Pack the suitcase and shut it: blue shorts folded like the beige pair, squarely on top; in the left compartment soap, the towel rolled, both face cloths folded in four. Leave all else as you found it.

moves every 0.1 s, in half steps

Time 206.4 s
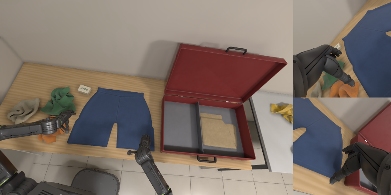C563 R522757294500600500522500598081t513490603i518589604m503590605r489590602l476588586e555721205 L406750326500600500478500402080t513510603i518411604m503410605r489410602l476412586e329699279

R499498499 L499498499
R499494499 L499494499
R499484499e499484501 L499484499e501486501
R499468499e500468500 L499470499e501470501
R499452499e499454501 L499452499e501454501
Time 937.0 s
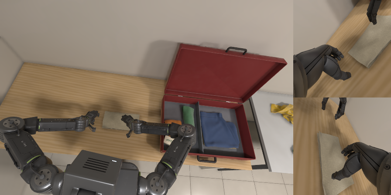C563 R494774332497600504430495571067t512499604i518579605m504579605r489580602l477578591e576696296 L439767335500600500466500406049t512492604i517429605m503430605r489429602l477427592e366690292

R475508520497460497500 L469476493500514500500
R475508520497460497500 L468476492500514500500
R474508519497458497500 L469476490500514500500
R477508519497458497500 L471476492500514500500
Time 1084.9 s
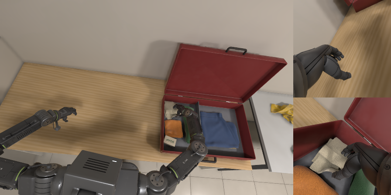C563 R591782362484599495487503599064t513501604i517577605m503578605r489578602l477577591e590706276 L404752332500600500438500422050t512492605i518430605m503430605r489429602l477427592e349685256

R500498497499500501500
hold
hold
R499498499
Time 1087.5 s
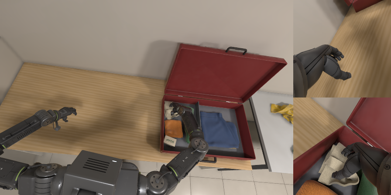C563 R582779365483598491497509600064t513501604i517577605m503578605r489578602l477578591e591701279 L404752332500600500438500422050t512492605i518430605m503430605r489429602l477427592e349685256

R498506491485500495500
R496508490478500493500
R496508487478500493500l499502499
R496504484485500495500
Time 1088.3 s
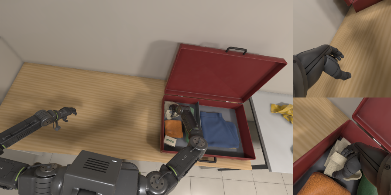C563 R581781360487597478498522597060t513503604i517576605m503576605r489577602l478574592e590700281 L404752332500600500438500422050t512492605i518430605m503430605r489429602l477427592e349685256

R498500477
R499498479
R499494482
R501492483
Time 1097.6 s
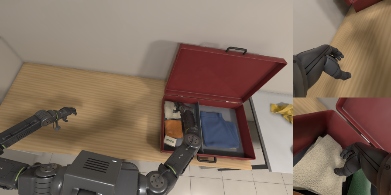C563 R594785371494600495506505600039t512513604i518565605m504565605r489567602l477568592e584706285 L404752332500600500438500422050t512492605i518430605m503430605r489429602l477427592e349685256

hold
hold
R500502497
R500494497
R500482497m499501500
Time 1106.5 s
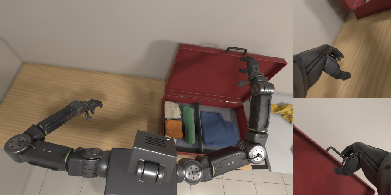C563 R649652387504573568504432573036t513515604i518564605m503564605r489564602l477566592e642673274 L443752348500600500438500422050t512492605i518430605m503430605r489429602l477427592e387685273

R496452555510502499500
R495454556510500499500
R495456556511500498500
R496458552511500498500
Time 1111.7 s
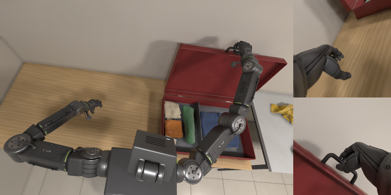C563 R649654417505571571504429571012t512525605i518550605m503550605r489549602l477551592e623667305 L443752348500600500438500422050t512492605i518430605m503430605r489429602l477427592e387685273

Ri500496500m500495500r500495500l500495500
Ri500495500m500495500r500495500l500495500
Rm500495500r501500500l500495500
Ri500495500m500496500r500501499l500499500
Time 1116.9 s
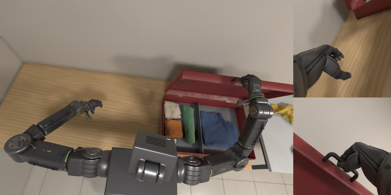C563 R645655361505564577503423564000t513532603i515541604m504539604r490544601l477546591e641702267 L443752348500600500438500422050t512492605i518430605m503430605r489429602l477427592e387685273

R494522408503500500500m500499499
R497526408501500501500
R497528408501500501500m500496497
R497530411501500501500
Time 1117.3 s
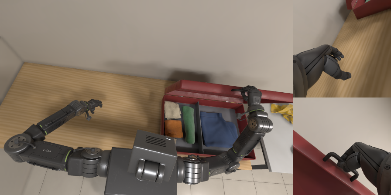C563 R644660347506562578503422562000t513532603i515541604m504539603r490544601l477546591e636714264 L443752348500600500438500422050t512492605i518430605m503430605r489429602l477427592e387685273

R497534411501500501500e475556455
R496536414503500503500r500499500e477548437
R496538414e476546430
R496540414501500501500i502488494m500498499e472544428
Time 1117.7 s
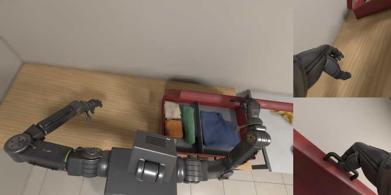C563 R643666334506561579503420561000t513532603i515541603m504539603r490543601l477546591e632724256 L443752348500600500438500422050t512492605i518430605m503430605r489429602l477427592e387685273

R496542416501500501500e464548435
R496546419501498501500e459550435
R498548421503498503500m501497498e453546432
R496550422r500499500e447546437
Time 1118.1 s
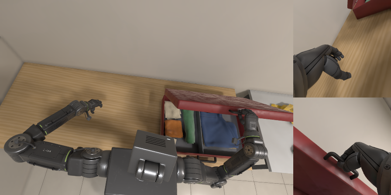C563 R643674322506559580503419559000t514533603i516540603m504538603r490543601l477546591e625732245 L443752348500600500438500422050t512492605i518430605m503430605r489429602l477427592e387685273

R496552422503500503500t503525487l500497499e441548445
R496554425e437542438
R497556426501500501500r500499500e433540436
R497558429503498500500t503526486i500487494m500496498e429538446
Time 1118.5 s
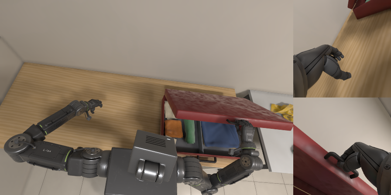C563 R642683311506558581503418558000t514533603i516540603m504538602r490542601l477546591e614739236 L443752348500600500438500422050t512492605i518430605m503430605r489429602l477427592e387685273

R497562429e425538457
R497564432504498502500r500499499e423532449
R497566435l500497500e421526447
R497566438503500503500r500499500e421524456
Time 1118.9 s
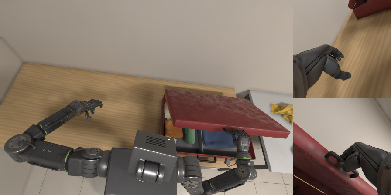C563 R641694301506556583503417556000t514533603i518540604m505537602r490542600l477546591e602745228 L443752348500600500438500422050t512492605i518430605m503430605r489429602l477427592e387685273

R498568439503500503500e422518457
R498570442l501496499e422512457
R498572442504500502500r500499500e425508460
R498574445t502526487i498487493e428502457
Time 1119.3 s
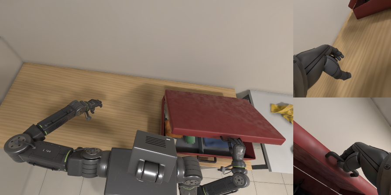C563 R641706293506554584503416554000t514533603i518539604m505537602r490541601l477545592e589748222 L443752348500600500438500422050t512492605i518430605m503430605r489429602l477427592e387685273

R498576448r500499500l502496499e432500462
R498578450503498500500e439492458
R499578452504498502500i498487493r500499500l502495498e444490462
R499580455i498486493e449486460
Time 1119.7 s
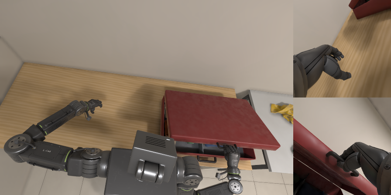C563 R640719286506552585502415552000t514533603i518539604m505537602r490540601l477545592e578748217 L443752348500600500438500422050t512492605i518430605m503430605r489429602l477427592e387685273

R499580457504500502500r500499499e455486468
R499580460m499497499r500499499e463484466
R500578465t503527486l502496499e472480463
R500574467503500503500i499485492e479478462
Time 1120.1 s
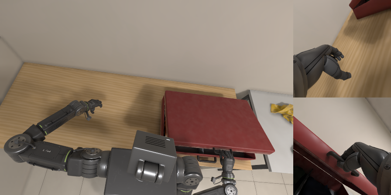C563 R640731281506551586502414551000t513533603i517540604m504536602r490539600l477545592e571746212 L443752348500600500438500422050t512492605i518430605m503430605r489429602l477427592e387685273

R501570472t503528486m500497498e486478467
R501566475i499484492e491480473
R501562477501500501500e495482474
R501558480i498483491m501497499e500482476
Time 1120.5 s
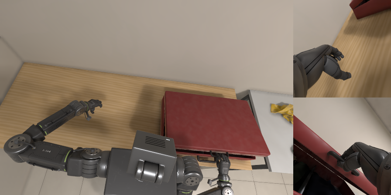C563 R640742278505549587502413549000t514533603i517540605m503535602r490539600l478545592e570743208 L443752348500600500438500422050t512492605i518430605m503430605r489429602l477427592e387685273

R501552483501502501500e502484476
R501546483501502501500e504486480
R501540486e505490487
R500534489501500501500i498482491e505494493
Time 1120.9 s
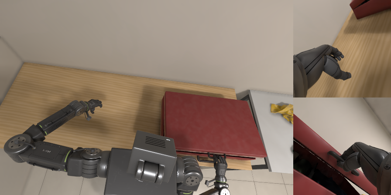C563 R640750276506548587502413548000t514533603i518540605m504535602r490539600l478545592e570741205 L443752348500600500438500422050t512492605i518430605m503430605r489429602l477427592e387685273

R500530489e504498499
R500526489i498482490e503502503
R502520490e501502504
Rt504528486e501500501
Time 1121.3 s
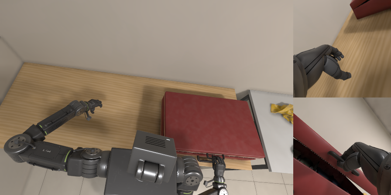C563 R640754275506548588502412548000t514533603i517539604m504534602r490539600l478544592e570741206 L443752348500600500438500422050t512492605i518430605m503430605r489429602l477427592e387685273

hold
hold
R502500493
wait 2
R502506493501500501500
R502512493
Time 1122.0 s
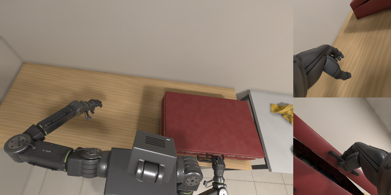C563 R640755275506548587502412548000t514532604i517539604m504534602r490539600l478544592e570741206 L443752348500600500438500422050t512492605i518430605m503430605r489429602l477427592e387685273

R500518492
R500520492
R500522492l501497499e504500499
R502522493501500501500i498482490e506496495
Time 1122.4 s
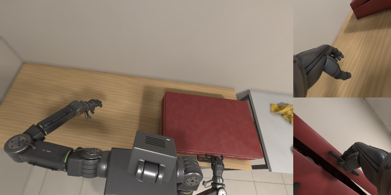C563 R640758275506548588502412548000t514532604i517539604m504534602r490539600l478544592e571742207 L443752348500600500438500422050t512492605i518430605m503430605r489429602l477427592e387685273

R502520493e510494491
R502518493e510492491
R502516493e507494493
R502516493i498481489e503498497
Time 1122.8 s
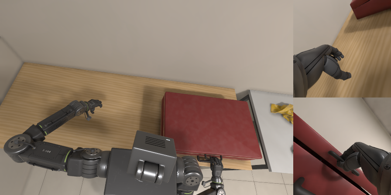C563 R640761275505547588502412547000t514532604i518539604m504534602r490539600l478544592e572742206 L443752348500600500438500422050t512492605i518430605m503430605r489429602l477427592e387685273

R502514493e503500500
R502510493e501500501
R502508493501502501500e501500501
R502508493e501500501
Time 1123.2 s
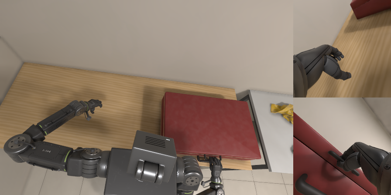C563 R640763275505547588502412547000t514532604i517539604m504534602r490539600l478544592e572742207 L443752348500600500438500422050t512492605i518430605m503430605r489429602l477427592e387685273

Re501500499
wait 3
Rt503521491i499484492l500497499
Rt501507498i500494498m500499500l500499500
Rt500499500i500501500m500501500r500501500l500501500
R502500493i500499500
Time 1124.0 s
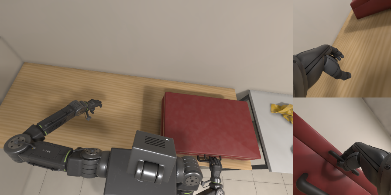C563 R640763274506547588502412547000t514532604i518542606m504535603r490539600l478546592e572742207 L443752348500600500438500422050t512492605i518430605m503430605r489429602l477427592e387685273

Ri499499499r500501500l500501500
R502498493t500499500i500502500m500502500r500502500l500501500
R500498492t500496500i500503499m499505501r500504500l500504500
Rt499488500i500514499m499516502r499515501l500511499
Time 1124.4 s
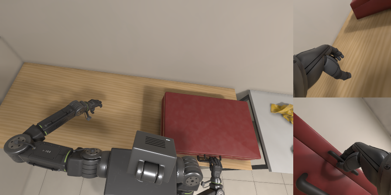C563 R640763274506547588503412547000t514530604i517544605m503538603r490542600l478548592e572742207 L443752348500600500438500422050t512492605i518430605m503430605r489429602l477427592e387685273

R499498493t498481500i500516500m499526501r500519501l500515499
R500498494t499497500i500504500m500513501r500509501l499502499
R500498494t499498500i500503501m501507501r500504501l499502500
R500496494t500499500i500503500m501502501r500503501l499503500
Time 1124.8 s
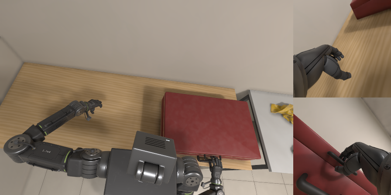C563 R640763273506547588503412546023t513520604i517554605m503557605r489556602l477556592e572741206 L443752348500600500438500422050t512492605i518430605m503430605r489429602l477427592e387685273

R501492486t500490500i500511500m500508500r500509500l500511500
R500488476t500492500i500510500m500509500r500509500
R498484469t500496500l500506500
R499484466
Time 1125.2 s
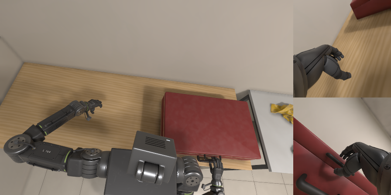C563 R640761270506547588503412547040t513512604i517564605m503565605r489565602l477567592e571740205 L443752348500600500438500422050t512492605i518430605m503430605r489429602l477427592e387685273

R499482466t500501500l500501500
R500480465t500499500i500503500m500502500r500502500l500502500
R500472465t500495500i500505500m500505500r500505500l500503500
R500462462i500505500e494476473
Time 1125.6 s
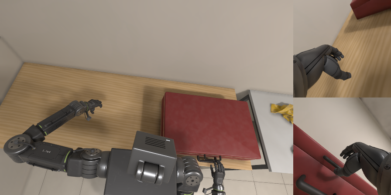C563 R639758264506547588503412547043t513511604i518567605m503568605r489568602l477569592e570738202 L443752348500600500438500422050t512492605i518430605m503430605r489429602l477427592e387685273

R499456460500498500500l500503500e497464462
R497452459t500499500l500503500e499456455
R497452459e497456459
R497454462e497456462
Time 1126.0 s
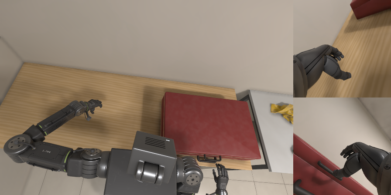C563 R639750258506547588503412547050t512508604i518570605m503571605r489571602l477573592e569732195 L443752348500600500438500422050t512492605i518430605m503430605r489429602l477427592e387685273

R500466473e498468474
Re499482484
hold
hold
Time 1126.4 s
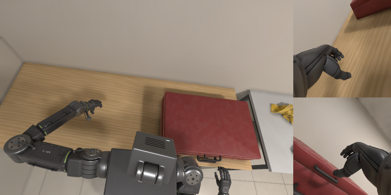C563 R638746254505547588503412547050t512508604i518570605m503571605r489571602l477573592e569728192 L443752348500600500438500422050t512492605i518430605m503430605r489429602l477427592e387685273

hold
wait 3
R503502503
R504504504
hold
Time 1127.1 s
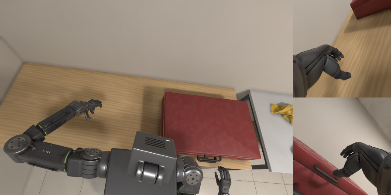C563 R639746255505547588503412547050t512508604i518570605m503571605r489571602l477573592e569728192 L443752348500600500438500422050t512492605i518430605m503430605r489429602l477427592e387685273

R504504502
hold
hold
hold
R500482489497500500500t500497500i500503500m500502500r500503500l500502500
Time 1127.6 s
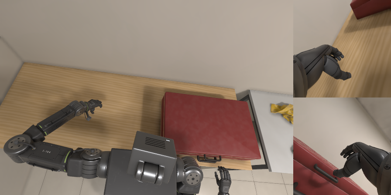C563 R639747255505547588503412547050t512508604i518570605m503571605r489571602l477573592e570728192 L443752348500600500438500422050t512492605i518430605m503430605r489429602l477427592e387685273

R501464477m500503500l500501500
R501450469494500500500
R501446466494500500500l500501500
R502446463493500501500e496456472
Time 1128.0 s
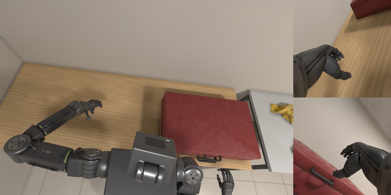C563 R639740251505549587503413549055t512506604i518573605m503573605r489574602l477574592e569724189 L443752348500600500438500422050t512492605i518430605m503430605r489429602l477427592e387685273

R502446463e497446467
R502446463494500500500e497442467
R503448468494500500500e500444470
R502462476e499458479
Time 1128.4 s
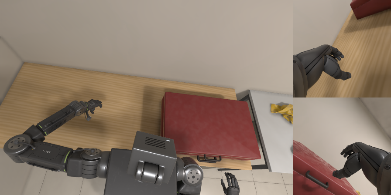C563 R639731244505552585503415552055t512505604i518573605m503573605r489574602l477576591e568716184 L443752348500600500438500422050t512492605i518430605m503430605r489429602l477427592e387685273

hold
hold
hold
hold
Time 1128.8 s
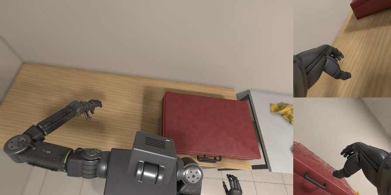C563 R639729243505553585503415553055t512505604i518573605m503573605r489574602l477576591e568713183 L443752348500600500438500422050t512492605i518430605m503430605r489429602l477427592e387685273

hold
hold
hold
hold
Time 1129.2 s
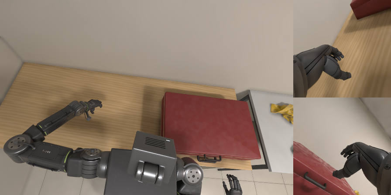C563 R639729243505553585503415553055t512505604i518573605m503573605r489574602l477576591e568713183 L443752348500600500438500422050t512492605i518430605m503430605r489429602l477427592e387685273

hold
hold
hold
hold
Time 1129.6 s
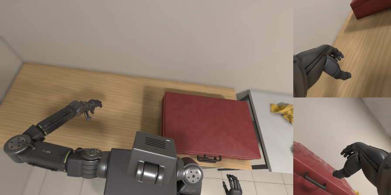C563 R639729243505553585503415553055t512505604i518573605m503573605r489574602l477576591e568713183 L443752348500600500438500422050t512492605i518430605m503430605r489429602l477427592e387685273

done
